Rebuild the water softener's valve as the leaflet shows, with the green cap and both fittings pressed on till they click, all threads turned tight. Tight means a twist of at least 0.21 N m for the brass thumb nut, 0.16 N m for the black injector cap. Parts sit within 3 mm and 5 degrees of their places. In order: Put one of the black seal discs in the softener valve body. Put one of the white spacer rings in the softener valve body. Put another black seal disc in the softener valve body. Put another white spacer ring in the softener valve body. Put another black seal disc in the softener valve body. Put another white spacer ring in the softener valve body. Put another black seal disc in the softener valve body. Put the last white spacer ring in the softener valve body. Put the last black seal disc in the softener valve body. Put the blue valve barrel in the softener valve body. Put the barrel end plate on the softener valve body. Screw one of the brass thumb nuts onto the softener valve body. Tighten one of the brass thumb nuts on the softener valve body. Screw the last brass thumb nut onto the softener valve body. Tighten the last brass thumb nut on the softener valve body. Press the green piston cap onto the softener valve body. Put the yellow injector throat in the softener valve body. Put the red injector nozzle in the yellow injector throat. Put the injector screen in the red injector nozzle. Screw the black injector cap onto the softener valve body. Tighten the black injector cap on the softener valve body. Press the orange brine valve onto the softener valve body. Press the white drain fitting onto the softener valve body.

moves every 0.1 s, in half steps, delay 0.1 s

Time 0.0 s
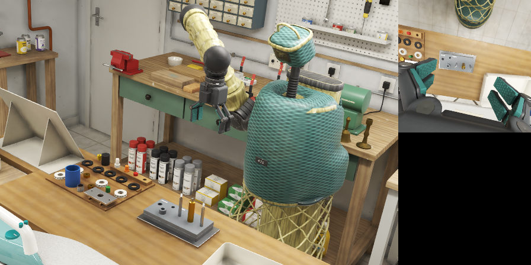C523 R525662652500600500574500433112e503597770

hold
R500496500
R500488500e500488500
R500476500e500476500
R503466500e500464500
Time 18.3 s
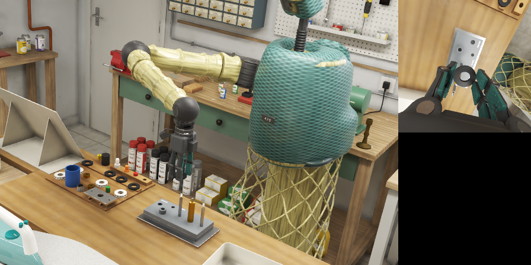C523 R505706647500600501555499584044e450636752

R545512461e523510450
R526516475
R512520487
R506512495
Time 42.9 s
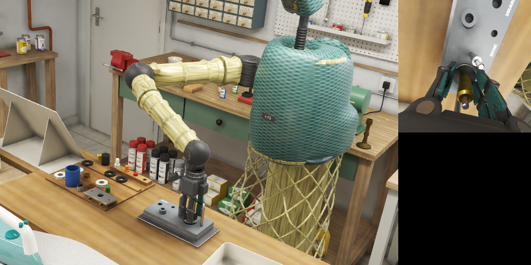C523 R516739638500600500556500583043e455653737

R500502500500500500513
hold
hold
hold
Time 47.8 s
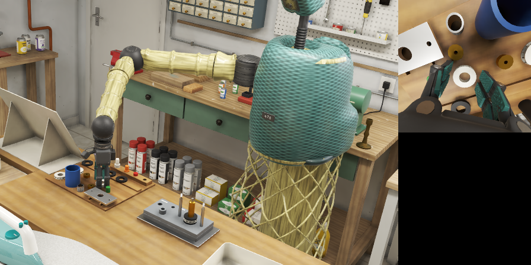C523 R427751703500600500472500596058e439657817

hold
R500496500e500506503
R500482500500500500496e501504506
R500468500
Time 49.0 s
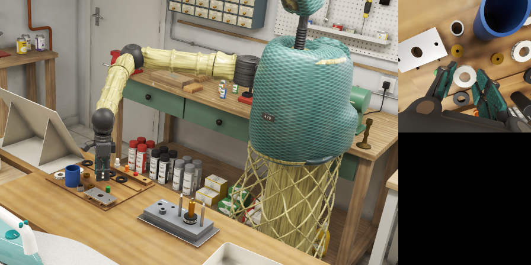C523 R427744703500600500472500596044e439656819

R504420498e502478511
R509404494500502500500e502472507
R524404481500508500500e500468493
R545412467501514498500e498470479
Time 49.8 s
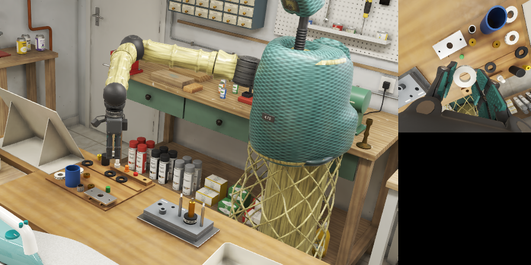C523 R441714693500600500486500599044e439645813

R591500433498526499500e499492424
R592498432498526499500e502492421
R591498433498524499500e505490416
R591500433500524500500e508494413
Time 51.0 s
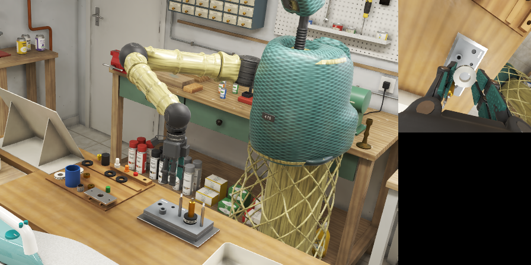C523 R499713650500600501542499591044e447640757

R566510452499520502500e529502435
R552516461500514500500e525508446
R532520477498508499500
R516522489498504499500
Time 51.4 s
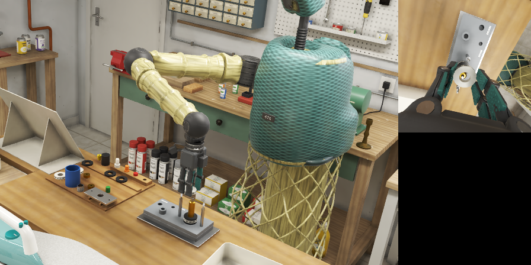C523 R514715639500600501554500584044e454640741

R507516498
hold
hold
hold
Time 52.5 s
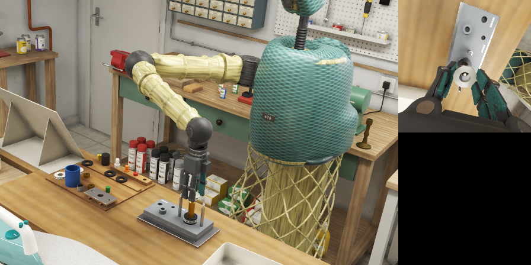C523 R516719638500600500556500583044e455642740

R501514498
R501528498
R501534498e500520497
R500530500e500522497
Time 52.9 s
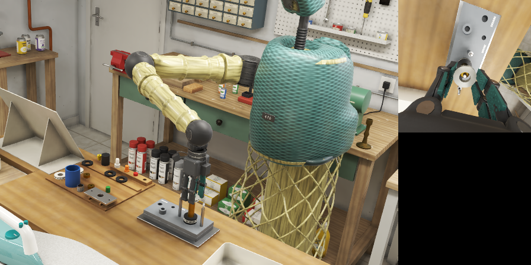C523 R516721638500600500556500583044e455643739

R502538501e500522497
R500548500e500524497
R500548500e501526496
R500540500e501524496
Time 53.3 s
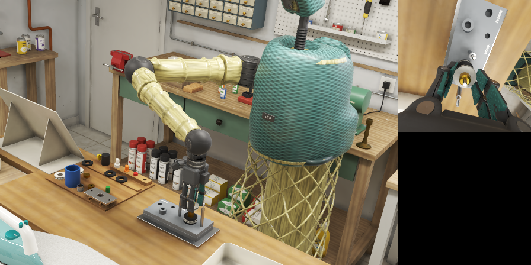C523 R516729638500600500556500583044e455648738

R500530500
R500520500
R500512500
R500504500
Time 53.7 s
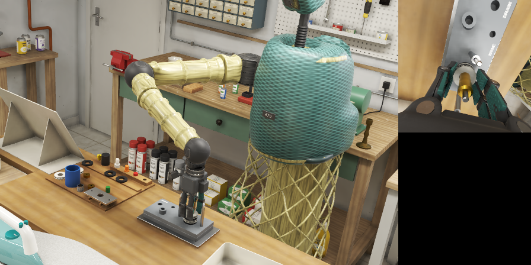C523 R516737638500600500556500583044e455652738

hold
hold
R500502500500500500512
hold
hold
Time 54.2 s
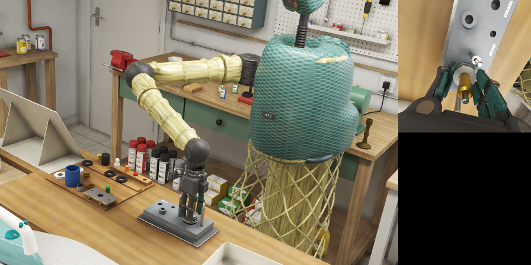C523 R516738638500600500556500583047e455652738

hold
R502486501
R500464500
R500438500e497470508
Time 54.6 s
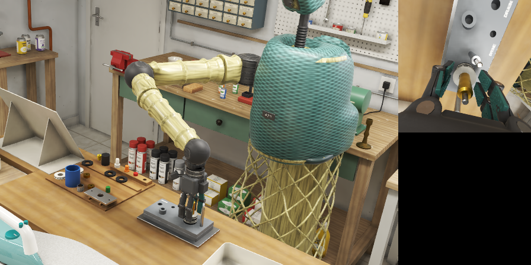C523 R516737638500600500556500583056e455651738

R501414498e497458510
R490410510500506500500e493454520
R470424533502512501500e481462541
R450446553500520500500e472470564
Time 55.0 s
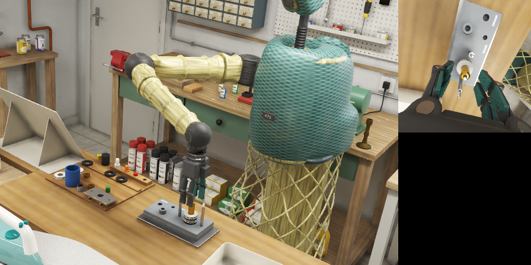C523 R515721639500600500557500582056e454643741

R434472568500526500500e466484582
R426488575501528498500e463490595
R425496576501528498500e466494597
R425500576502530501500e472500594
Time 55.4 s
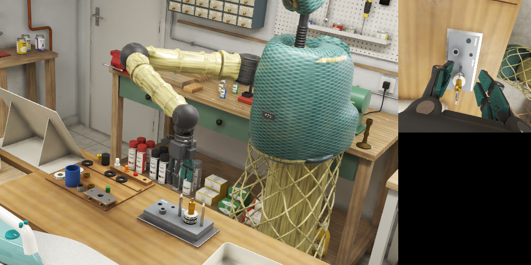C523 R502713652500600499571500570056e447638758

R427500577502530501500e476500595
R427500577500528500500e480500596
R425500576501528498500e482506600
R425500576503530500500e488504596
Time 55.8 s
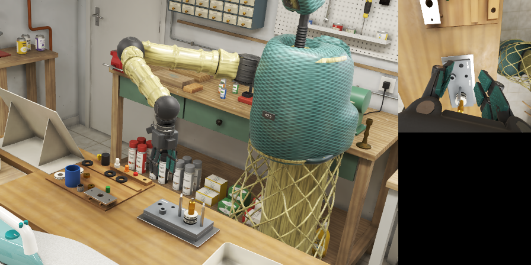C523 R485713669500600499585501553056e441638780

R428500576502530501500e493502592
R428500576502528501500e495508596
R425502576502528501500e499510594
R426510575500528500500e503510592
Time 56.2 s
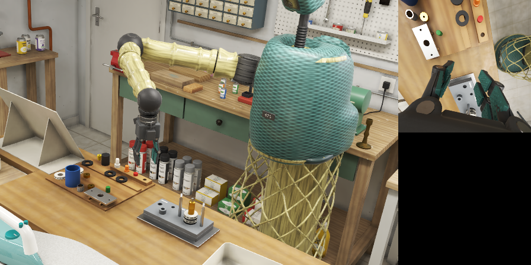C523 R469713686500600500594500533056e439640802

R427516573500528500500e506512585
R433532569502528501500e507518573
R439550564502524501500e508524566
R453568549502518501500e506528542
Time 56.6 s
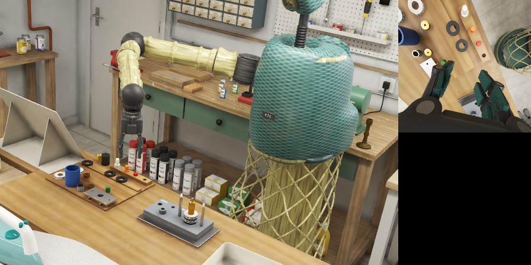C523 R452717702500600499599500512056e440643821

R471580531502512501500e502528524
R490580513e499528502
R499568502e498524493
R503554500500500500500e498518493
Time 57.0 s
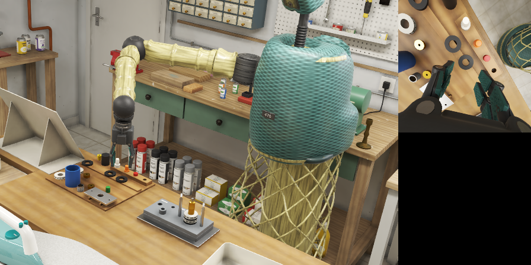C523 R445733709500600500600500502056e440649826

R500540500
R500524500
R503510500
hold
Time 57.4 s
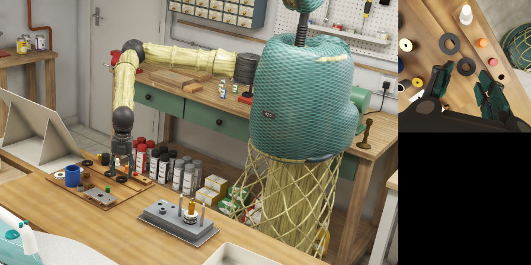C523 R445743710500600500600500502056e440652825

hold
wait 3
R501500498
hold
hold
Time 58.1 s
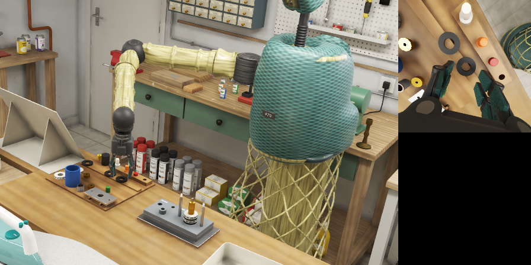C523 R445743709500600500600500502056e440652825

hold
R502516501
R502532501
R500532500
R501524498
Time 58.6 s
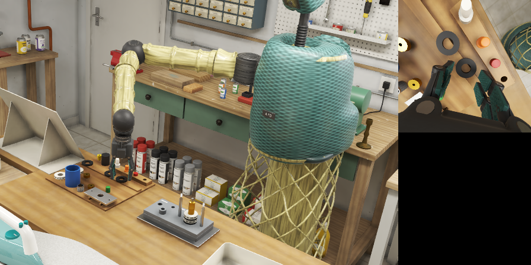C523 R445747709500600500600500502056e440653824

R503512500
hold
hold
R500498500500500500486
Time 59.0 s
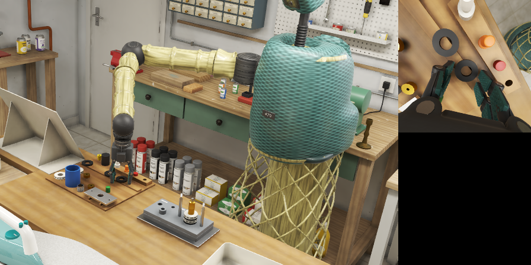C523 R445750709500600500600500502056e440654823

hold
R501500498
hold
R503498500
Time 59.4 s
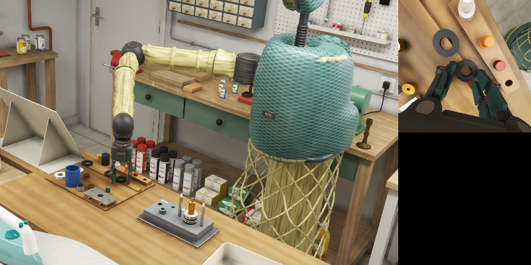C523 R445750709500600500600500502047e440654823

R502484501500500500494e501502508
R500468500
R501464498
R501468498
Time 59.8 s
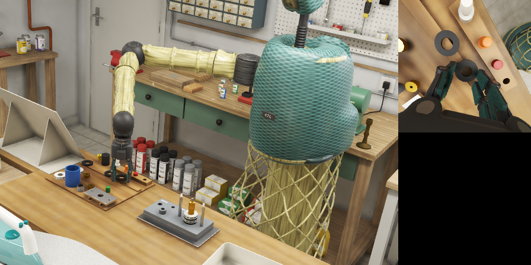C523 R445747709500600500600500502046e440653824

R500482500
R500494500
hold
hold
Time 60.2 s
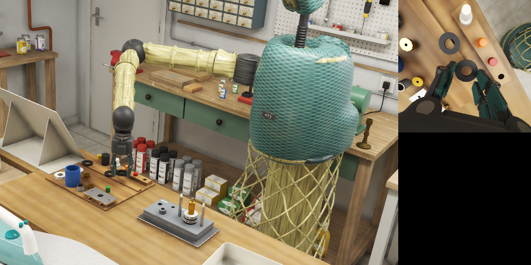C523 R445742709500600500600500502046e440651825

R503476500
R503450500
R502426497e503480510
R508412493500498500500e502480507
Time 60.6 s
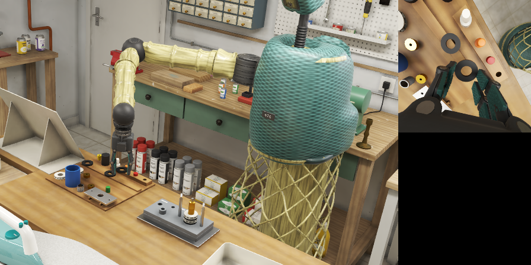C523 R445737709500600500600500502046e440649826

R521408478500492500500
R537418461502486501500
R555438444502480501500
R566460432500476500500e492482431
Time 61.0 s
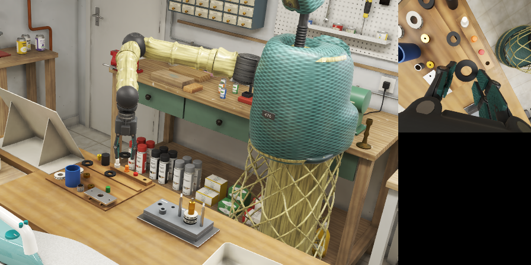C523 R450718705500600499600500508046e440643824

R573478427501474498500e492490414
R573492427501472498500e495492411
R575498424500472500500e498492410
R577500425498474499500e503492407
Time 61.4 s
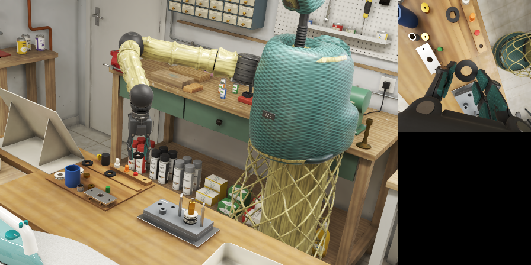C523 R465713690500600501596500527046e439640806

R575498427498472499500e505494411
R574498425498472499500e508500410
R572500424500474500500e512500404
R574500425499472502500e517498405
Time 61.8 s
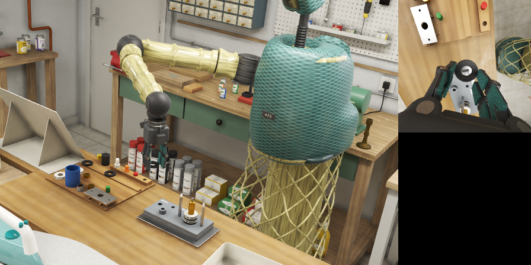C523 R481713674500600500588500547046e440639785

R577500425497472500500e522494404
R577500425498472499500e524496408
R574500425500474500500e530502405
R573502427500474500500e532506409
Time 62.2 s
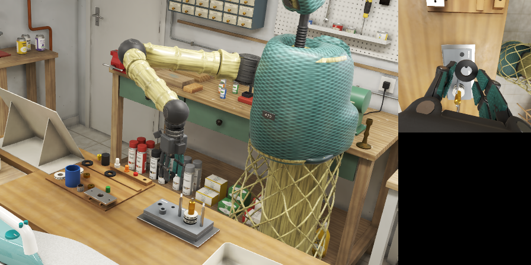C523 R497713657500600500577500564046e445638764

R569504432498474499500e533506417
R561508439497476500500e531504429
R551512449497480500500e530510437
R541516459498486499500e523510452
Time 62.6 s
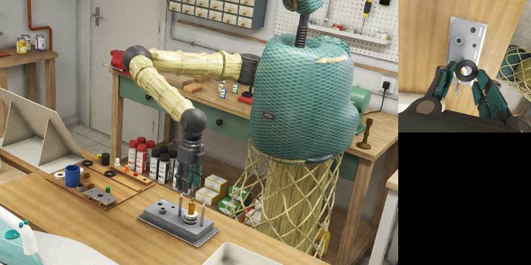C523 R512714642500600500563500578046e452639745

R526522475500492500500e515512471
R513522490500496500500e508516483
R504514498e502512494
hold
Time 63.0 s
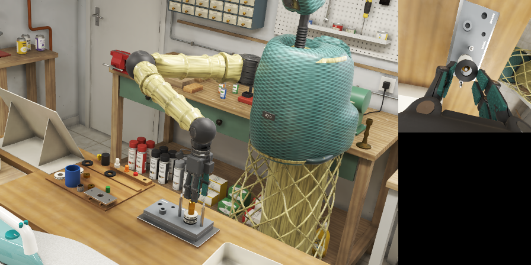C523 R519718636500600501557500582046e456642737

hold
hold
R500512500
R500526500
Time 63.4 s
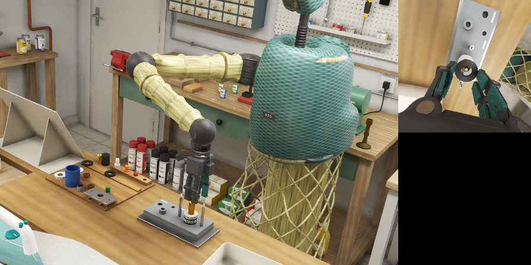C523 R519719636500600500557500582046e456642737

R500532500
R501528498
R503532500e501524496
R500538500
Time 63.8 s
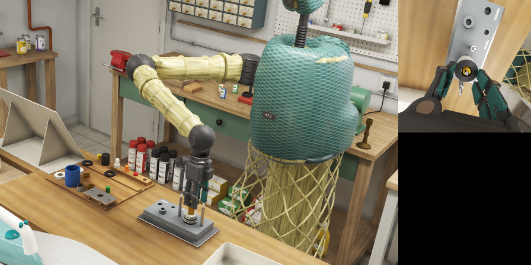C523 R519725636500600500557500582046e456644736

R500540500
R500534500
R500526500
R500516500e498516503
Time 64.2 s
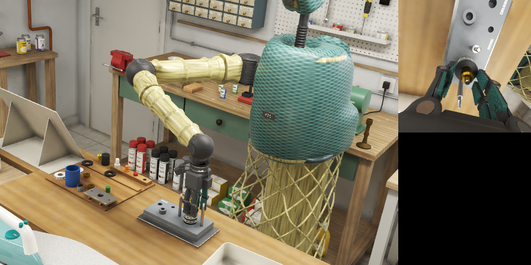C523 R519732636500600501557499582046e457649735

R500508500e499510502
hold
hold
R502502501500498500510
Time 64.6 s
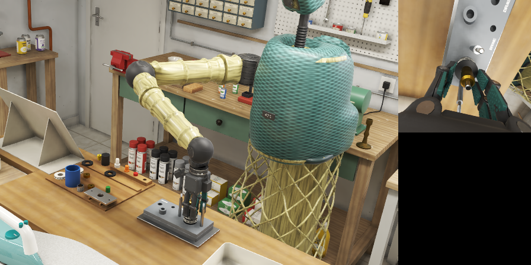C523 R519735636500600500557500582046e457650735

hold
hold
hold
R500496500
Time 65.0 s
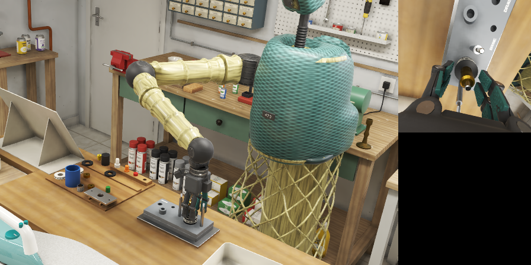C523 R519735636500600500556500583057e457650735

R500476500
R501450498e497474508
R501424498e498466506
R495412504e496458512
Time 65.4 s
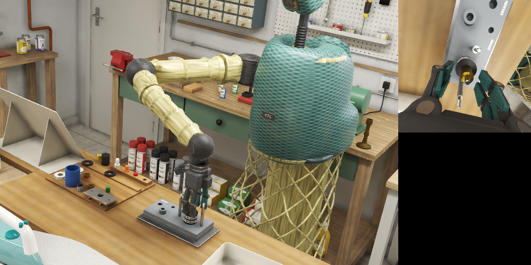C523 R519730636500600500556500583057e456647736

R470424523500490500500e481456541
R442448544500480500500e469476564
R420470560500474500500e463490579
R413488565500472500504e462498587
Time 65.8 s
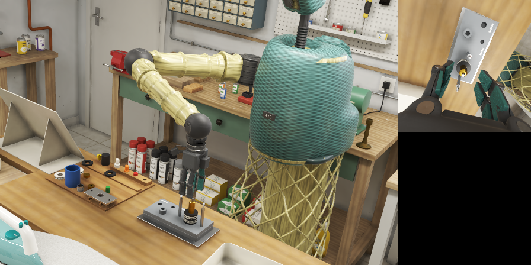C523 R512714641500600500550500587057e452640744

R416498565500472500500e466500587
R415498563503472500500e470502585
R415500563503472500500e472506590
R413502565500470500500e478508586
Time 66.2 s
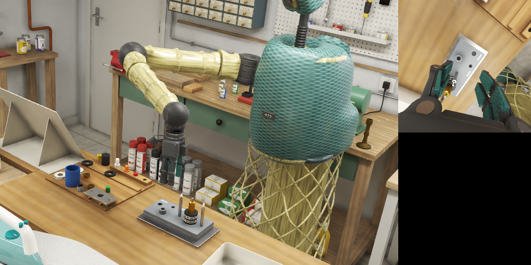C523 R493713655500600500530500595061e444640764

R416500565502470501500e480506590
R415498563502472501500e484504588
R416500562502472501500e489502582
R415500563500472500500e493502580
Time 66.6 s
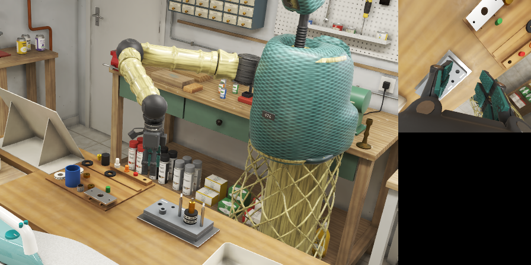C523 R474713669500600500508500600061e440641783

R413500565500472500500e494508581
R416498565502472501500e497508578
R416500565502472501500e500506570
R417500563500472500500e503504570
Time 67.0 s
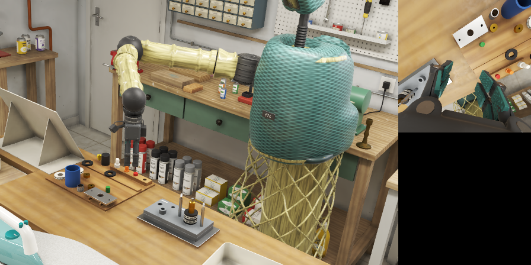C523 R455713683500600500486500599061e438642802

R416498562500470500500e504506568
R415498563502472501500e505508566
R416500565502472501500e507506560
R417500563502472501500e508508556
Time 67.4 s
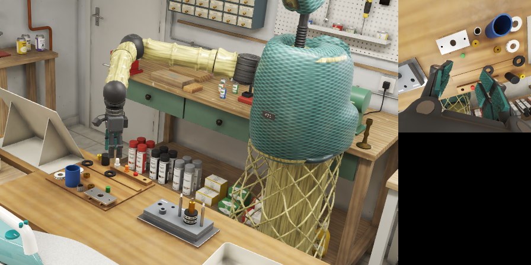C523 R436713697500600500465500594061e439644817

R416500565500470500500e509508554
R415504563500470500500e508506546
R416514562502472501500e509510544
R420526560500474503500e508512536
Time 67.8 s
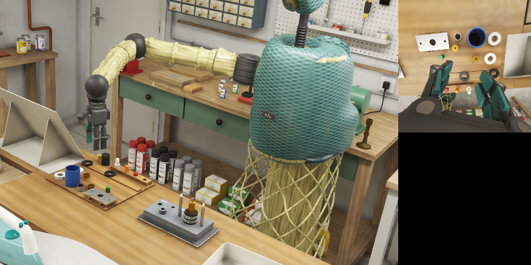C523 R417713711501600500445501583061e441646829

R428546556500476503500e507516530
R438560549500478500500e504516518
R459576531500486500500e501524508
R480582513500494503500e498524496
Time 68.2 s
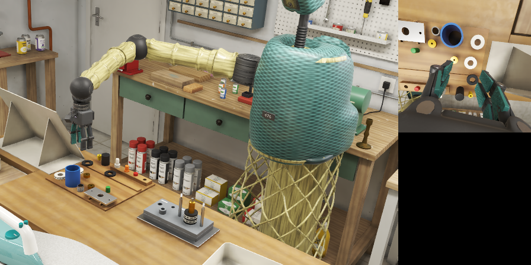C523 R402721722500600500431500573061e442649835

R495576504e498522493
R503562500e499518492
R504546498500500500500e499514494
R503532500e499514494
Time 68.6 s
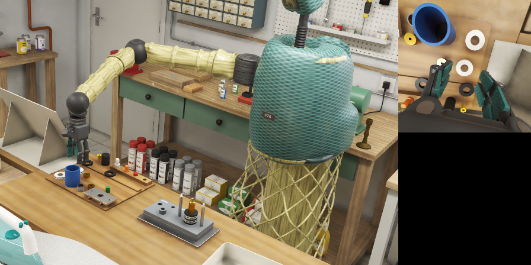C523 R398739725500600500428500569061e442654834

R503518500e500506500
hold
hold
hold
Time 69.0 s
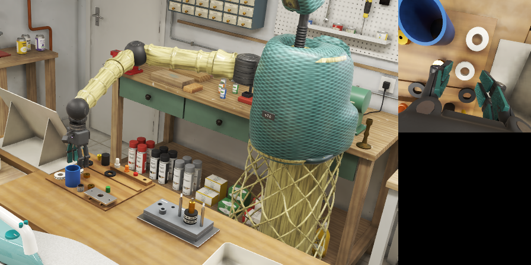C523 R398744725500600500428500569061e442655833

R501518498
R498536499
R498536499
R501526498
